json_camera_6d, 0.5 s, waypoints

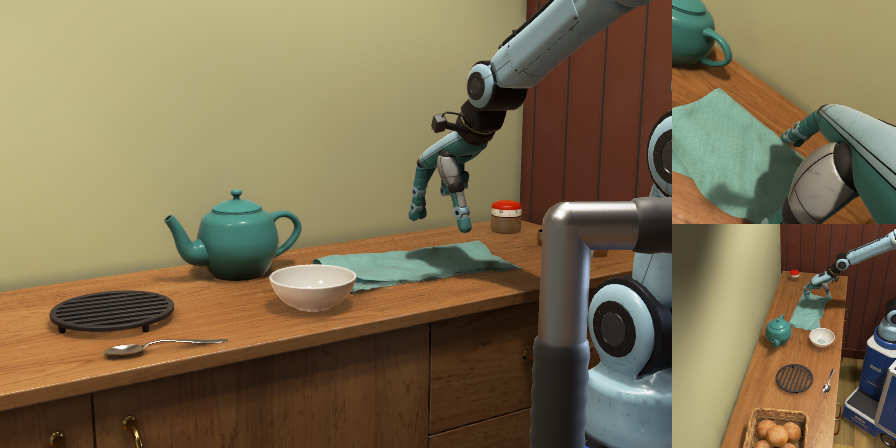R 179 -12 1595, 1 98 21, -49 -18 85, 114, tips 18 -13 147, 28 119 150, 8 125 149, -11 48 79, -25 46 71. Camera 433, -1 -98 -22
{"arm": {"position": [0.179, -0.012, 1.595], "rotation": [-0.869, 0.113, -0.481, -0.494, -0.176, 0.851], "gripper": 0.114, "thumb": [0.018, -0.013, 0.147], "index": [0.028, 0.119, 0.150], "middle": [0.008, 0.125, 0.149], "ring": [-0.011, 0.048, 0.079], "little": [-0.025, 0.046, 0.071]}}

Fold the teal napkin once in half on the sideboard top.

{"arm": {"position": [0.032, 0.026, 1.559], "rotation": [-0.938, 0.082, -0.338, -0.347, -0.235, 0.908], "gripper": 0.114, "thumb": [0.018, -0.013, 0.147], "index": [0.028, 0.125, 0.148], "middle": [0.008, 0.125, 0.149], "ring": [-0.012, 0.048, 0.079], "little": [-0.025, 0.047, 0.070]}}
